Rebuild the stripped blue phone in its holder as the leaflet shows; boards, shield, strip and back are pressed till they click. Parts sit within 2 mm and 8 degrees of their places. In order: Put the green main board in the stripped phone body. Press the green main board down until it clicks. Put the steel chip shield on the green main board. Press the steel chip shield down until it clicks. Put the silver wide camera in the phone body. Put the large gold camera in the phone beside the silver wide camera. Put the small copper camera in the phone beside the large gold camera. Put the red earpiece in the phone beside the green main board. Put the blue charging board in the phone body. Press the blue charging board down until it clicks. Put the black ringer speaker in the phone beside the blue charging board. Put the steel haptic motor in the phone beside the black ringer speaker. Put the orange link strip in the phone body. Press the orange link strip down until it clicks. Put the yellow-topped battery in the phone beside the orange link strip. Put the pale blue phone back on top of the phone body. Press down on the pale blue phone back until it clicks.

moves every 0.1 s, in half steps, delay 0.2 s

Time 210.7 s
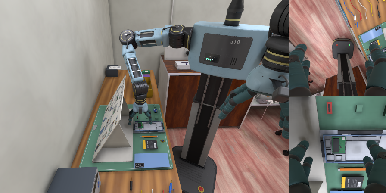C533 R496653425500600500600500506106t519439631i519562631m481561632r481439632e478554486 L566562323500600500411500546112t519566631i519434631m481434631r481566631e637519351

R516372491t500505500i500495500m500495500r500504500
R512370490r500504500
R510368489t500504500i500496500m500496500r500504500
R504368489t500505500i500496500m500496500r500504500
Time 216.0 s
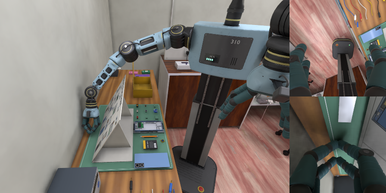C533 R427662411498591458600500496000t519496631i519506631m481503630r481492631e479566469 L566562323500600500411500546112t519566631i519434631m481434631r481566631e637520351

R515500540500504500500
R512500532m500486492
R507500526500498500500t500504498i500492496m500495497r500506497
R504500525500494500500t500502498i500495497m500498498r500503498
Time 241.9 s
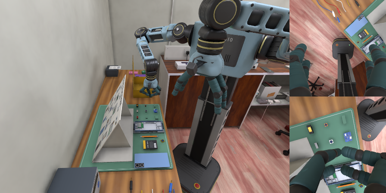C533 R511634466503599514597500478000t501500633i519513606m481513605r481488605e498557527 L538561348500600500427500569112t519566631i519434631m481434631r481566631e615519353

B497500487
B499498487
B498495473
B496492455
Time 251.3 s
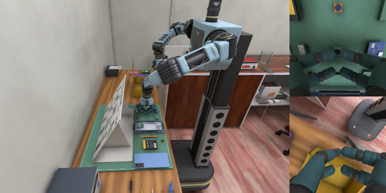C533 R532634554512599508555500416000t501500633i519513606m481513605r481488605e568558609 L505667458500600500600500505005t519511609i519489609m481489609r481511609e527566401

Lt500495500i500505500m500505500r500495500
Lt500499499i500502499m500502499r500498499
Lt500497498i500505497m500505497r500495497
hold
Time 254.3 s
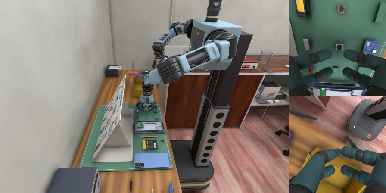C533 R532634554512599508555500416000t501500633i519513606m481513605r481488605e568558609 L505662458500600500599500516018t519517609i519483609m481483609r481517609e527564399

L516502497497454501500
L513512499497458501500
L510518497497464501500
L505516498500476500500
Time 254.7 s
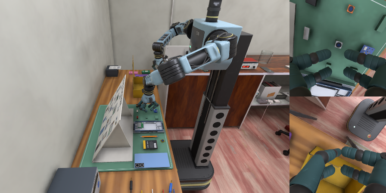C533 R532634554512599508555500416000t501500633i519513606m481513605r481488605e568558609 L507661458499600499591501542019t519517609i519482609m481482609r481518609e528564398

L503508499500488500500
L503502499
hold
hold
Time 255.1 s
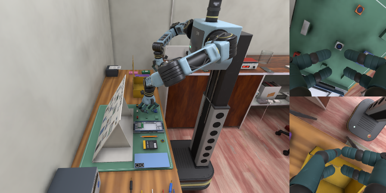C533 R532634554512599508555500416000t501500633i519513606m481513605r481488605e568558609 L508664458499600498584502554019t519517609i519482609m481482609r481518609e529566398

L503506499
L502512501
L502516501
L500516500
L501514498
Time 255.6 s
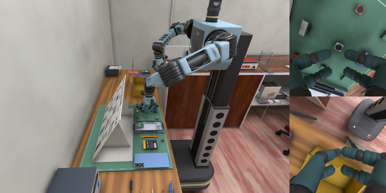C533 R532634554512599508555500416000t501500633i519513606m481513605r481488605e568558609 L508665458499600498584502553019t519517609i519482609m481482609r481518609e529567399

L503510499
L503506499
hold
hold
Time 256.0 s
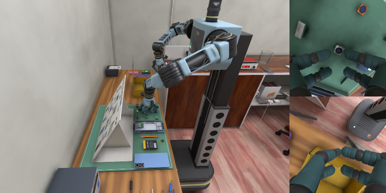C533 R532634554512599508555500416000t501500633i519513606m481513605r481488605e568558609 L508667458499600498584502553019t519517609i519482609m481482609r481518609e529568400

hold
Lt500495500i500505500m500505500r500495500
hold
Lt500495500i500505500m500505500r500495500
Lt500495500i500505500m500505500r500495500
Lt500500501i500501500m500505500r500495500
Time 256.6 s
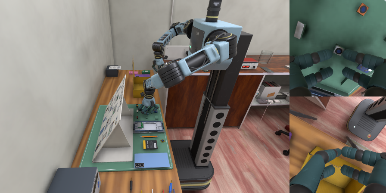C533 R532634554512599508555500416000t501500633i519513606m481513605r481488605e568558609 L508668458499600498585502553012t519514609i519485609m481485609r481515609e529569400

Lt500501500i500499500m500505500r500495500
Lm500505500r500495500
Lm500505500r500495500
L503500499t500498499i500503499m500501499r500499499
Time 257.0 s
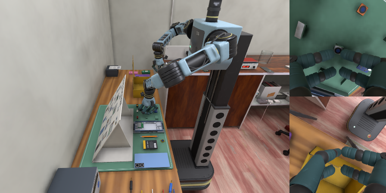C533 R532634554512599508555500416000t501500633i519513606m481513605r481488605e568558609 L508667458499600498585502553008t519512609i519487609m481491609r481509609e529569400

Lt500497498i500505497m500502497r500498497
hold
Lt500498499i500504498
hold
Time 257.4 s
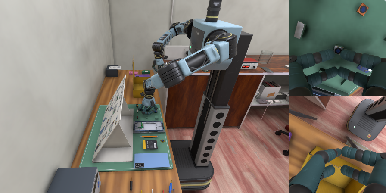C533 R532634554512599508555500416000t501500633i519513606m481513605r481488605e568558609 L508668458499600498585502553007t519511608i519488608m481493609r481507609e529569400

Lt500498500m500502499r500498499
hold
hold
L503484499
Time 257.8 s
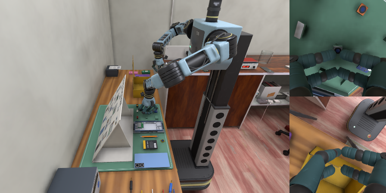C533 R532634554512599508555500416000t501500633i519513606m481513605r481488605e568558609 L508668458499600498585502553004t519510608i519490608m481494608r481506608e529569400

L501466496500502500500
L498438482500510500500
L494422464500518500500
L487434431502526501500
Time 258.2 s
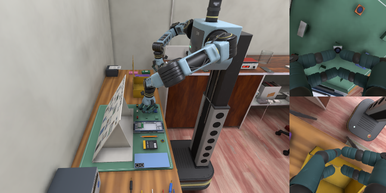C533 R531634554512599508555500416000t501500633i519513606m481513605r481488605e568558609 L508664458499600498585502553004t519510608i519490608m481494608r481506608e529567399

L482458404503530499500
L478482381501532498500
L476492374501532498500e543468435
L476496374500532500500
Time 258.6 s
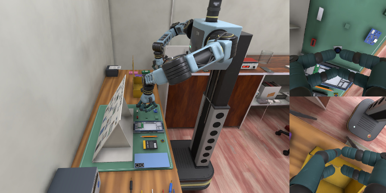C533 R532634554512599508555500416000t501500633i519513606m481513605r481488605e568558609 L505654446499600499592502540004t519510608i519490608m481494608r481506608e532559389

L475500376500532500500
L478508381501532498500
L478522387501532498500
L485540418500526500500
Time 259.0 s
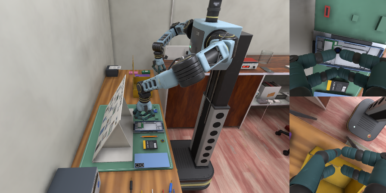C533 R532634554512599508555500416000t501500633i519513606m481513605r481488605e568558609 L500654425499600500598501521004t519510608i519490608m481494608r481506608e539555378

L492552452500520500500
L498542482
L500522496497506501500
hold
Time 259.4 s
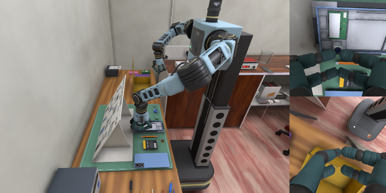C533 R532634553512599508555500416000t501500633i519513606m481513605r481488605e568558609 L497661412500600501600500507004t519510608i519490608m481494608r481506608e543556374

hold
L503498499500500500500
hold
hold
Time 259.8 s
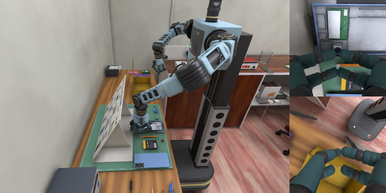C533 R532634554512599508555500416000t501500633i519513606m481513605r481488605e568558609 L497662412500600500600500505004t519510608i519490608m481494608r481506608e543558375

hold
L502506501500504500500
L503512499500506500500
L503514499
L501512498
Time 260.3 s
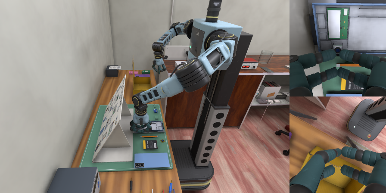C533 R532634554512599508555500416000t501500633i519513606m481513605r481488605e568558609 L497663412500600500600500505004t519510608i519490608m481494608r481506608e543558375

L503510499
L502508501
hold
hold
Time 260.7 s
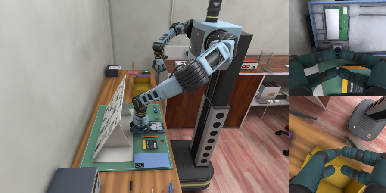C533 R532634554512599508555500416000t501500633i519513606m481513605r481488605e568558609 L497665411500600500600500503004t519510608i519490608m481494608r481506608e542559376

hold
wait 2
Lt500499499i500502499m500501499r500499499
Lt500499500i500499500m500501500r500501500
Lt500502500i500498500m500498500r500502500
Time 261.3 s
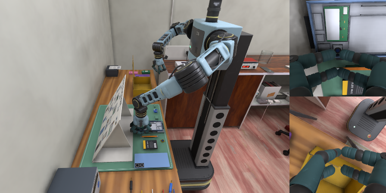C533 R532634554512599508555500416000t501500633i519513606m481513605r481488605e568558609 L497666411500600500600500503004t519510608i519490608m481494608r481506608e542559376

Lt500503500i500497500m500497500r500502500
Lt500502500i500499500m500495500r500504500
Li500500501r500504501
L503498499t500500501i500500501m500497501
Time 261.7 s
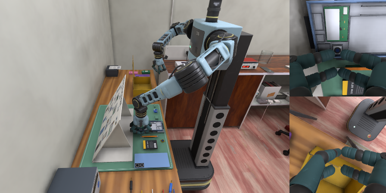C533 R532634554512599508555500416000t501500633i519513606m481513605r481488605e568558609 L497666412500600500600500503008t519512608i519487608m481491608r481509608e542560376

L503496499t500501501m500498501
L503490499r500501500
L502486501r500501500
L502486501
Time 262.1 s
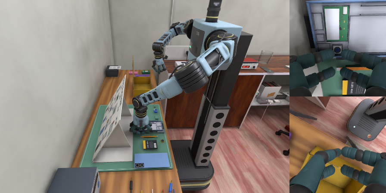C533 R532634554512599508555500416000t501500633i519513606m481513605r481488605e568558609 L497665411500600500600500503009t519512609i519487609m481488609r481512609e542559376

hold
hold
hold
L526494488500490500500t500502500i500497500m500497500r500503500
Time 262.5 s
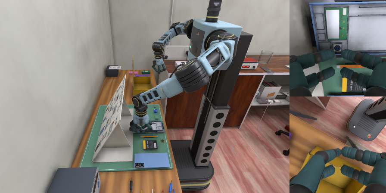C533 R532634554512599508555500416000t501500633i519513606m481513605r481488605e568558609 L497663412500600500600500503009t519513609i519487609m481488609r481513609e542558375

L552488474500482500500
L578484461500470500500e568490448
L593480455500466500500
L602478450500462500500
L603480451500460500500
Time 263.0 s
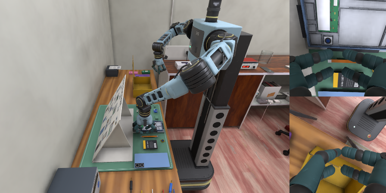C533 R531634554512599508555500416000t501500633i519513606m481513605r481488605e568558609 L503662408500600500599500511014t519515609i519485609m481485609r481515609e548557370

L601488452500460500500
L595500456501460498500
L573528465501466498500e559510485
L546550479501474498500e518518498
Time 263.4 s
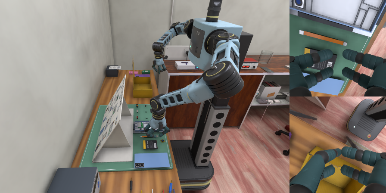C533 R532634553512599508555500416000t501500633i519513606m481513605r481488605e568558609 L520659399499600500594501534014t519515609i519484609m481485609r481516609e565554361

L521546491500484500500
L507526498
hold
hold
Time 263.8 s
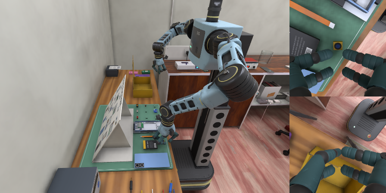C533 R532634553512599508555500416000t501500633i519513606m481513605r481488605e568558609 L530665394500600500587500550014t519515609i519484609m481485609r481516609e571556359

hold
hold
hold
hold
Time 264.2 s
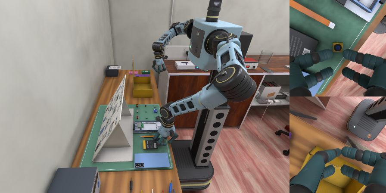C533 R532634554512599508555500416000t501500633i519513606m481513605r481488605e568558609 L530666394500600500586500551014t519515609i519484609m481485609r481516609e571557359

hold
hold
L499504502
L499510502
L499516502
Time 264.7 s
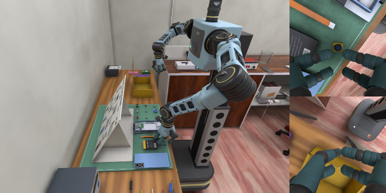C533 R532634553512599508555500416000t501500633i519513606m481513605r481488605e568558609 L530666394500600500586500550014t519515609i519484609m481485609r481516609e571557359

L502516501
L502514501
L502510501
hold
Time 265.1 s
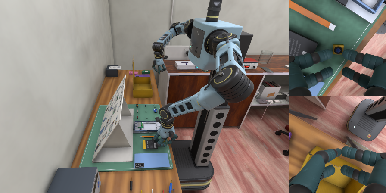C533 R532634554512599508555500416000t501500633i519513606m481513605r481488605e568558609 L529668394500600500586500550014t519515609i519484609m481485609r481516609e569558360

L502502501
hold
hold
Lt500495500i500505500m500505500r500495500
hold
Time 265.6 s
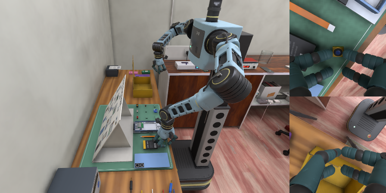C533 R532634554512599508555500416000t501500633i519513606m481513605r481488605e568558609 L529670395500600500586500550014t519515609i519484609m481485609r481516609e569558360

Lt500495500i500505500m500505500r500495500
Lt500501500i500499500m500505500r500495500
Lm500505500r500495500
Lm500505500r500495500
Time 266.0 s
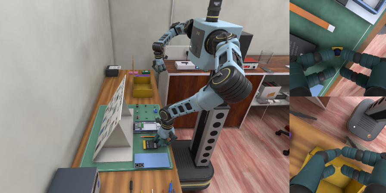C533 R532634554512599508555500416000t501500633i519513606m481513605r481488605e568558609 L529669395499600500586500550008t519511610i519487610m481490609r481511609e569558360

Lt500499500i500501500m500500499r500500499
Lt500497499i500504499m500501498r500499498
Lt500497498i500505498m500502497r500498497
Lm500503498r500497498
hold
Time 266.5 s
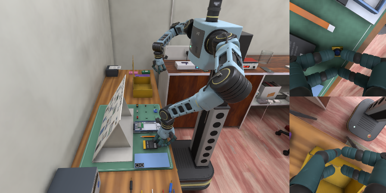C533 R532634554512599508555500416000t501500633i519513606m481513605r481488605e568558609 L529669395499600500586500550008t519511609i519487609m481493608r481507608e569558360

Lt500497499
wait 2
L503486499
L501468498
L497446501500490500500
L493434506500478500500
L482436515500468500500
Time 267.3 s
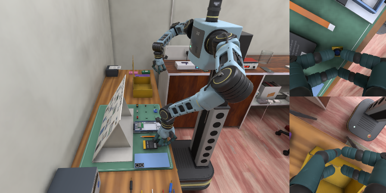C533 R532634554512599508555500416000t501500633i519513606m481513605r481488605e568558609 L529667394500600500586500550008t519511609i519487609m481494608r481507608e570557360

L468448522501460498500
L455468530501458498500
L447484534500456500500
L444494537500456500500
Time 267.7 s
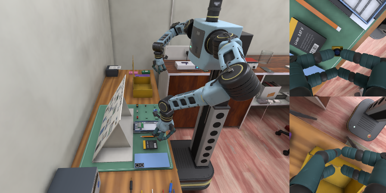C533 R532634554512599508555500416000t501500633i519513606m481513605r481488605e568558609 L527657396500600500577500563008t519511609i519487609m481494608r481507608e573554358

L443496539500456500500
L444496537500456500500e440508523
L444496537499456502500
L444496537499456502500
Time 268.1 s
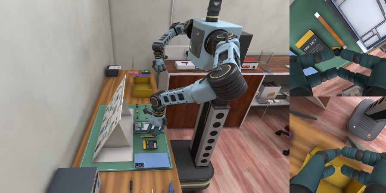C533 R531634553512599508555500416000t501500633i519513606m481513605r481488605e568558609 L517655402500600500558500581008t519511609i519487609m481494608r481507608e565556361

L441496538499456502500
L443498539500456500500
L444500537500456500500
L449512534502456501500
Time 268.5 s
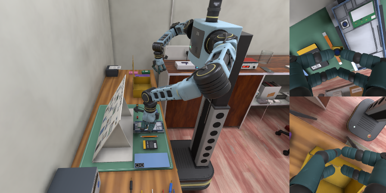C533 R532634554512599508555500416000t501500633i519513606m481513605r481488605e568558609 L507655409500600500535500594008t519511609i519487609m481494608r481507608e555558366

L453526530501456503500
L469542521499460502500
L483548511499468502500
L495536502499480502500
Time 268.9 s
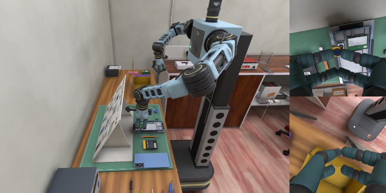C533 R532634554512599508555500416000t501500633i519513606m481513605r481488605e568558609 L498656415501600500509500600008t519511609i519487609m481494608r481507608e547561372

L500518500
hold
hold
hold
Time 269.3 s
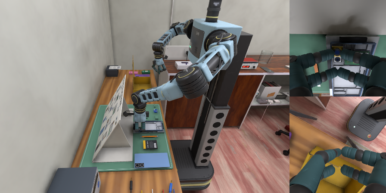C533 R532634554512599508555500416000t501500633i519513606m481513605r481488605e568558609 L495663417500600500494500600008t519511609i519487609m481494608r481507608e544565376

hold
L500502500500498500500
L499506502
L499508502
L502506501
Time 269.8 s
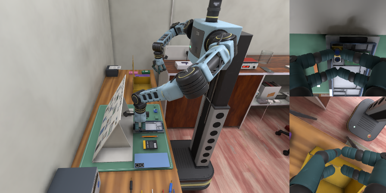C533 R532634554512599508555500416000t501500633i519513606m481513605r481488605e568558609 L496663417500600500494500600008t519511609i519487609m481494608r481507608e544565376

L502504501
hold
hold
hold
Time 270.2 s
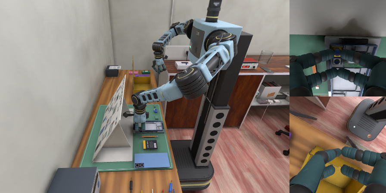C533 R532634554512599508555500416000t501500633i519513606m481513605r481488605e568558609 L495665417500600500493500600008t519511609i519487609m481494608r481507608e544566377

Lt500498499i500504497r500499499
Lt500499500i500501499m500501500
Lt500501500i500499500m500499500r500501500
Lt500503500i500496500m500497500r500503500
Lt500504500m500496500r500504500
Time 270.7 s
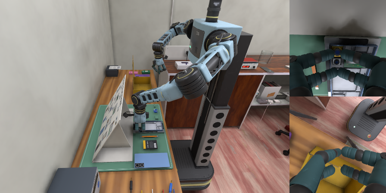C533 R532634554512599508555500416000t501500633i519513606m481513605r481488605e568558609 L495665417500600500493500600008t519511609i519487609m481494608r481507608e544566377

Lt500502500i500499500m500494500r500506500
Lr500505501
hold
Lm500498501
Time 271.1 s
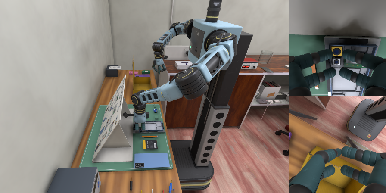C533 R532634554512599508555500416000t501500633i519513606m481513605r481488605e568558609 L495665417500600500493500600014t519514609i519485609m481489608r481512608e544566377

L503496499
L503492499
L503488499
L502486501
L502488501
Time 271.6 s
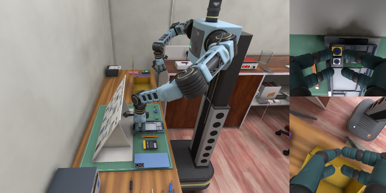C533 R532634554512599508555500416000t501500633i519513606m481513605r481488605e568558609 L495664417500600500493500600013t519514609i519485609m481486609r481514609e544566376

hold
hold
hold
hold
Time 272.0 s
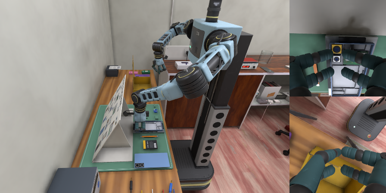C533 R532634554512599508555500416000t501500633i519513606m481513605r481488605e568558609 L495662417500600500493500600013t519514609i519485609m481486609r481514609e544565376

hold
L503500499
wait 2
L510494531t500499499i500502499m500502499r500499499
L516490566t500497498i500504498m500504498r500496498
L519486599t500499499i500501499m500501499r500499499e467502532
L522484613t500500501i500500501m500499501r500500501
L523484617500502500500
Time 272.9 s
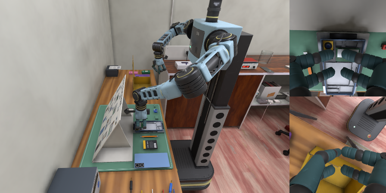C533 R532634553512599508555500416000t501500633i519513606m481513605r481488605e568558609 L497662423500600500493500600009t519513608i519487608m481488608r481512608e543565377

L525484618
L525484618
L525484618
L524484620
